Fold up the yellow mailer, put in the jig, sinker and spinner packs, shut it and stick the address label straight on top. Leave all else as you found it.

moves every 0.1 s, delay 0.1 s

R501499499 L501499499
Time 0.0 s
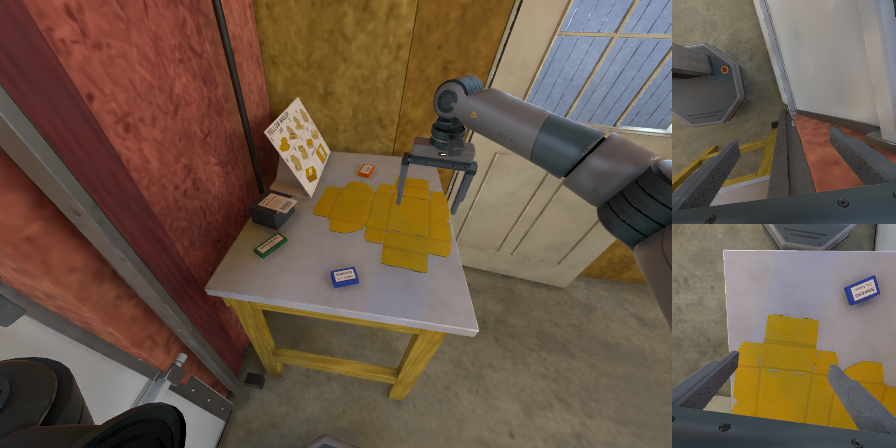C542 R559608386500600500404500529128e607554316 L376585298500600500404500529128e349532219 E517542

E490509
E467529
E442552
E430562
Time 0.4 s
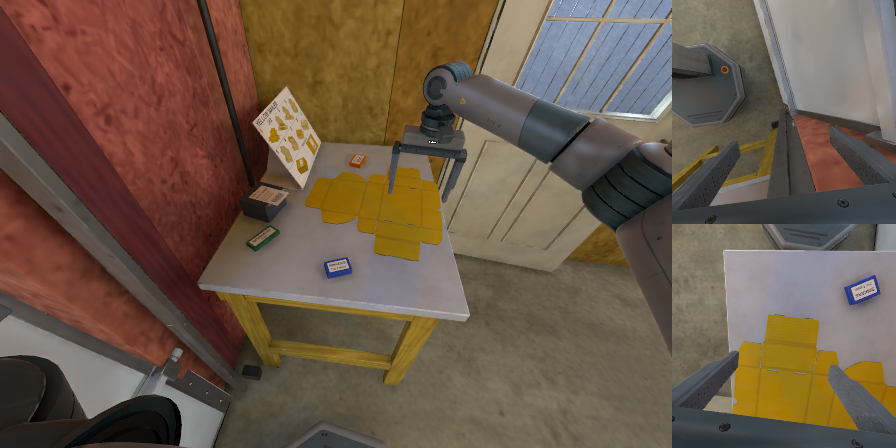C546 R549607389500600500403500522128e601553323 L372584290500600500403500522128e350531209 E514545

E441552
hold
hold
hold
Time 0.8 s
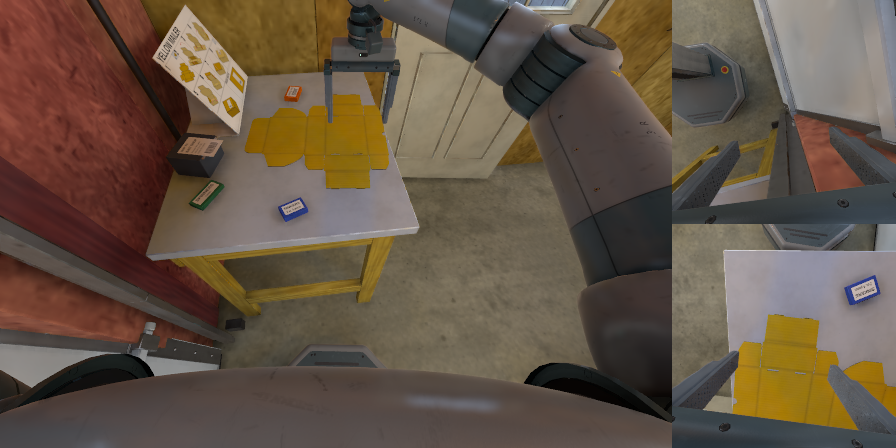C557 R513604398500600500400500500128e578550345 L363581261500600500400500500128e359527177 E501557

hold
hold
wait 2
B500498501
B502494502
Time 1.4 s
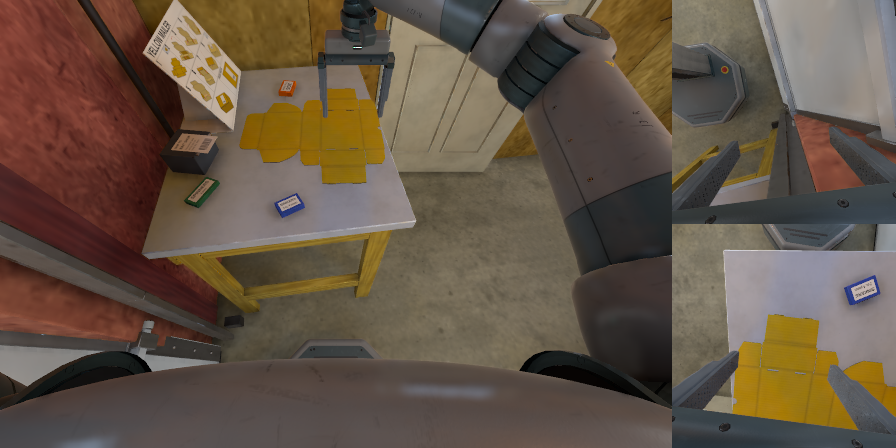C558 R511603398500600500400500499128e577549346 L362580260500600500400500499128e359527176 E500557

B504488504
B506481507
B507474509
B509467511
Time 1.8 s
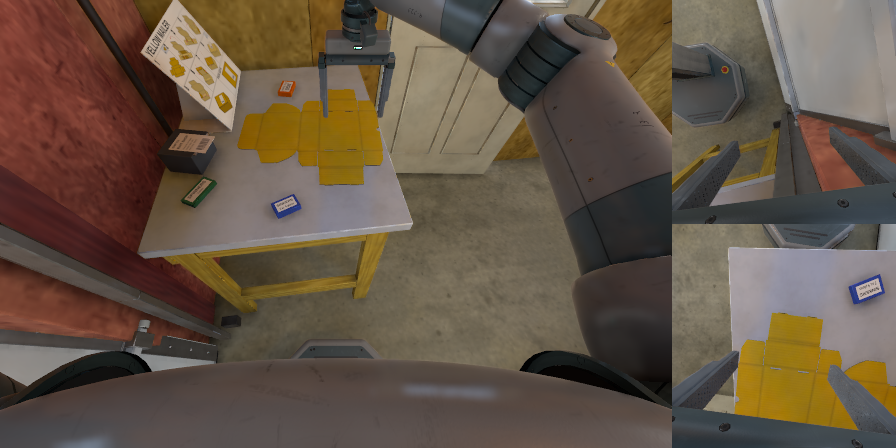C558 R511603398500600500400500499128e577550345 L363581260500600500400500499128e359527176 E500557

B511462513
B513457516
B515452517
B516447519
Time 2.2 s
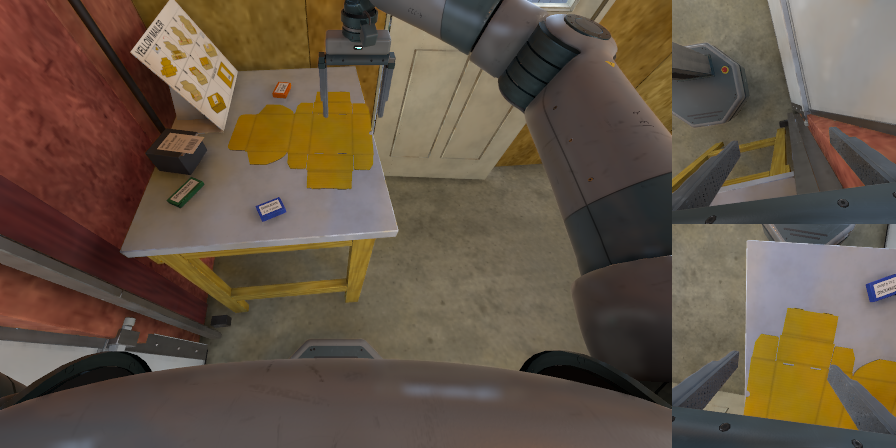C558 R511603398500600500400500499128e577550346 L363580260500600500400500499128e360527176 E500557

B517443520
B518439522
B520435523
B521432524
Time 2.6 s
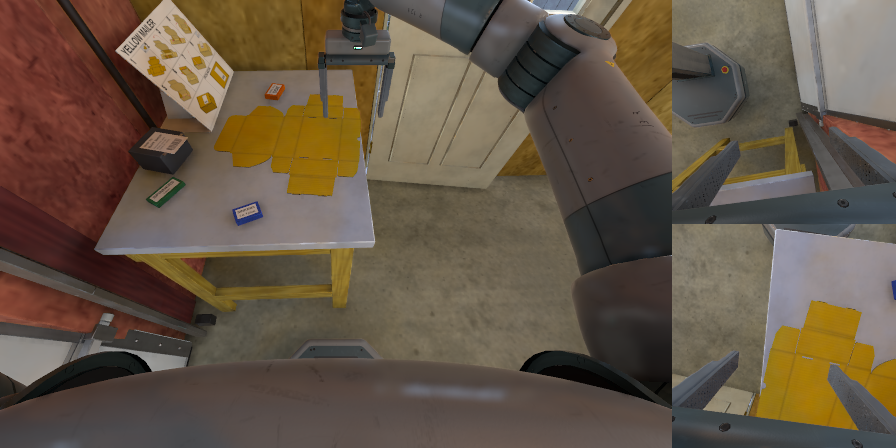C558 R511603398500600500400500499128e575550344 L363581260500600500400500499128e356527176 E500557

B521430525
L501499499 B522428526
R500499498 B522427526
B522427526
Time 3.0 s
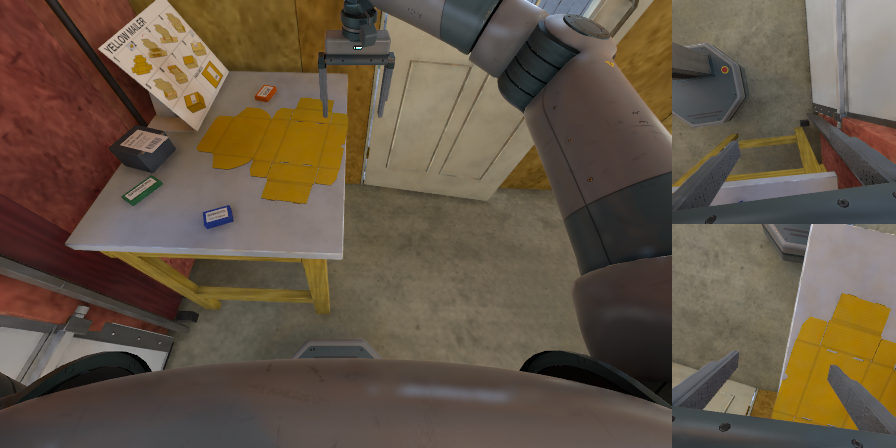C558 R511603398500600500400500499128e574550344 L363581260500600500400500499128e355527176 E500557

B522427526
B523427526
B522428526
B522430525
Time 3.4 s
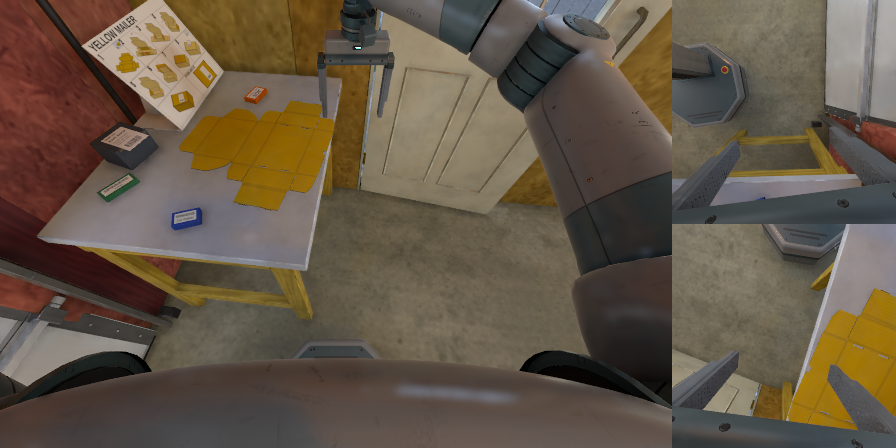C558 R511603398500600500400500499128e574550344 L362581260500600500400500499128e355527176 E500557

B521433524
B520436523
B518439522
B517442520
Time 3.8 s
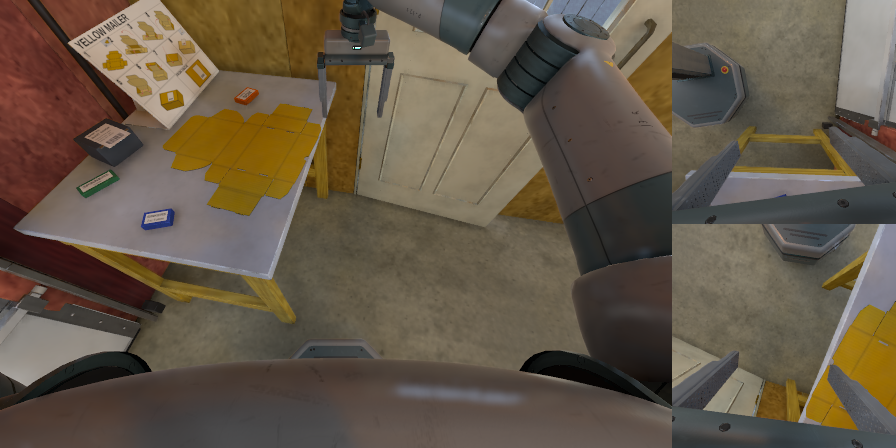C558 R510604398500600500400500499128e574549344 L362580259500600500400500499128e356527176 E500557

B516447519
B514452517
B513457515
B511462513
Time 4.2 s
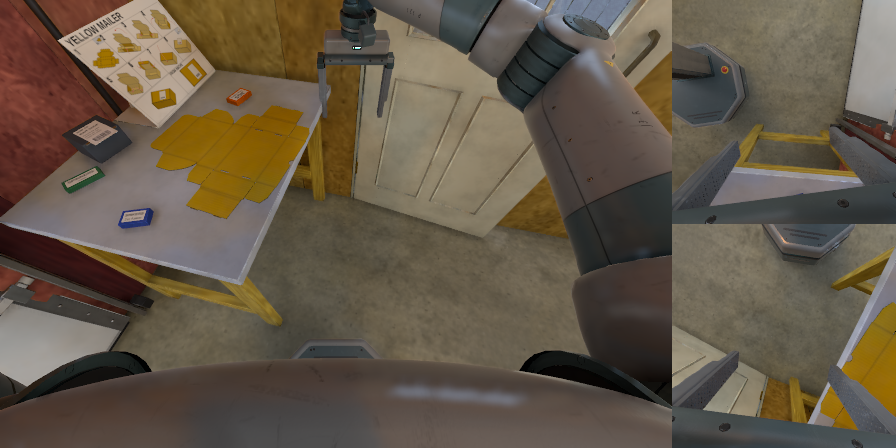C558 R510604398500600500400500499128e574549345 L362580259500600500400500499128e356527175 E500557

B509468512
B507474509
B506481507
B504487505
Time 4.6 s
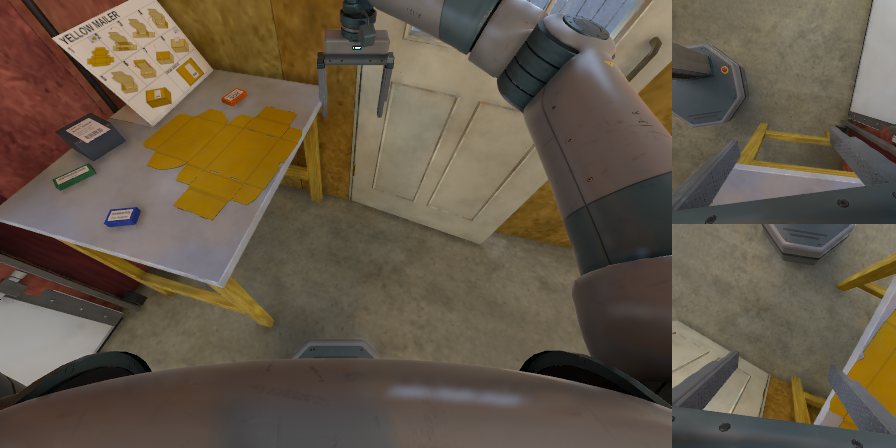C558 R510604398500600500400500499128e576549346 L362580259500600500400500499128e359527175 E500557

hold
B503497503
B508496509
B515491519
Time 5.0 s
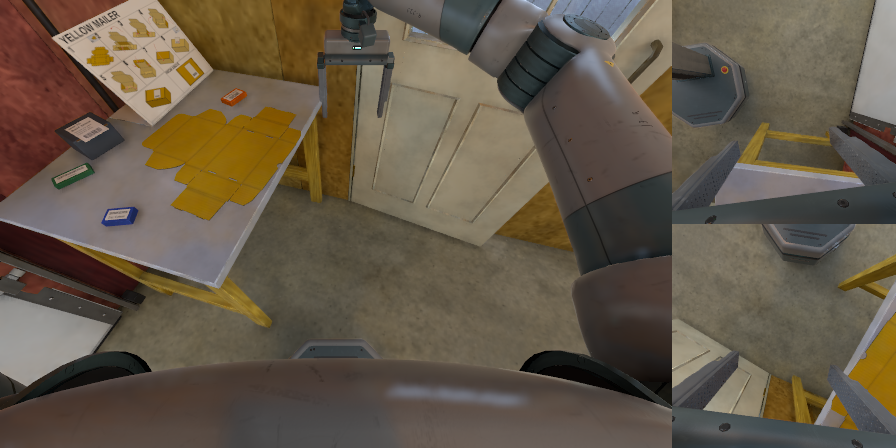C558 R511603398500600500400500499128e577550346 L362581259500600500400500499128e359527176 E500557

B523486529
B531482537
B538479545
B543476552
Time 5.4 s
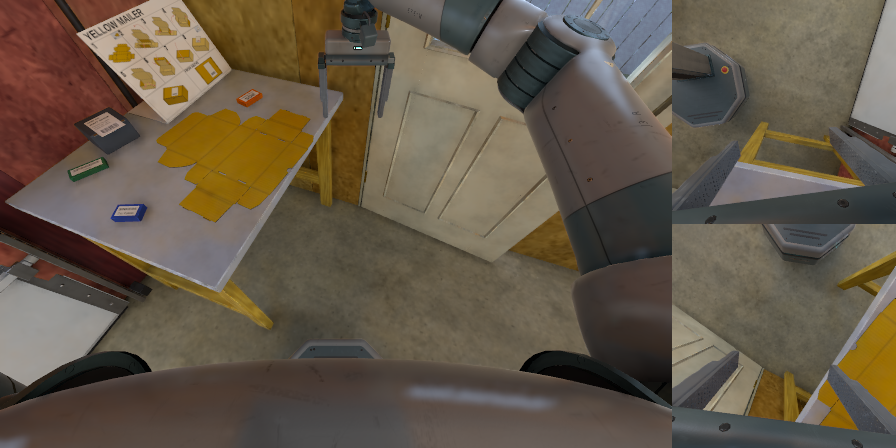C558 R511603398500600500400500499128e577550343 L363580260500600500400500499128e357527177 E500557

B549474560
B554472566
B558470571
B561468574
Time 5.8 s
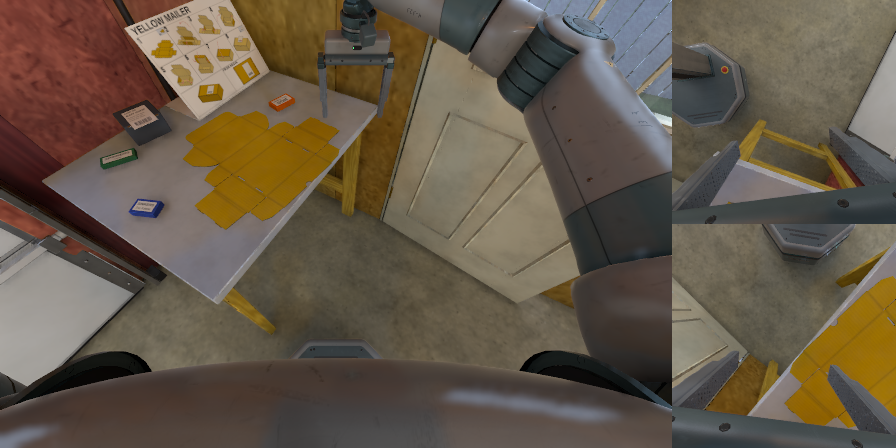C558 R511603398500600500400500499128e578550342 L362581260500600500400500499128e356527177 E500557

B564467577
B566466579
B567466580
B566466579
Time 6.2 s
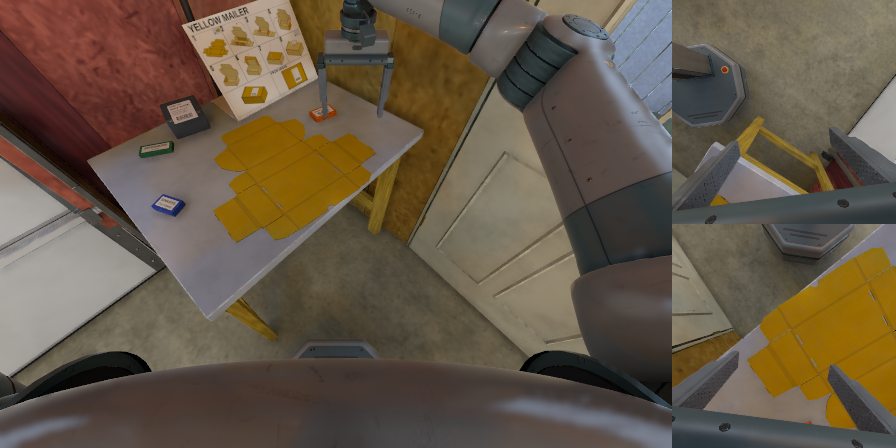C558 R511603398500600500400500499128e578550341 L362580260500600500400500499128e356527177 E500557

B564467577
B562468575
B559470571
B555471566
